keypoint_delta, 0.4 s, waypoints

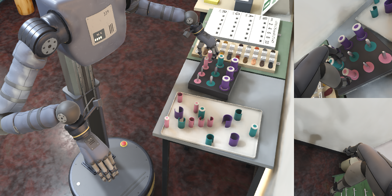R -174 951 617, 0 100 0, 74 0 -67, 96, tips 15 -12 123, 21 106 124, 4 106 125, -13 107 122, -28 104 102. L 280 1106 1361, 2 100 -2, -90 2 43, 47, tips 15 -16 125, 24 -78 125, 6 -78 126, -10 -42 60, -22 -39 55. Base. Camera 1234, -2 72 69, 100 3 0

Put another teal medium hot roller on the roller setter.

R500500499 L487485417494499502503500501t500502500i500499500m500499500r500503504l500500503 B500500500
